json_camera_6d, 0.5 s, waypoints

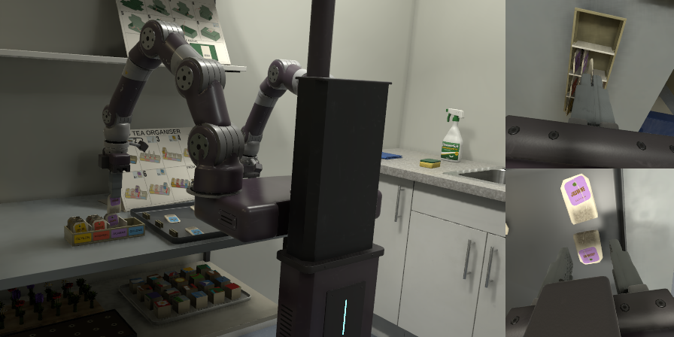R -37 95 1756, -14 95 29, 80 -6 59, 50. L -395 70 1402, -9 97 24, 58 25 -78, 1. Base. Camera 475, 5 -98 -18
{"right": {"position": [-0.037, 0.095, 1.756], "rotation": [-0.577, -0.314, 0.754, 0.804, -0.057, 0.592], "gripper": 0.050}, "left": {"position": [-0.395, 0.070, 1.402], "rotation": [0.811, -0.064, 0.581, 0.577, 0.246, -0.779], "gripper": 0.001}, "base": [0.000, 0.000, 0.000]}

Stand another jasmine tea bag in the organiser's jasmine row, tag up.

{"right": {"position": [-0.045, 0.131, 1.762], "rotation": [-0.576, -0.323, 0.751, 0.804, -0.062, 0.591], "gripper": 0.050}, "left": {"position": [-0.399, 0.115, 1.409], "rotation": [0.811, -0.064, 0.581, 0.577, 0.245, -0.779], "gripper": 0.000}, "base": [0.000, 0.000, 0.000]}
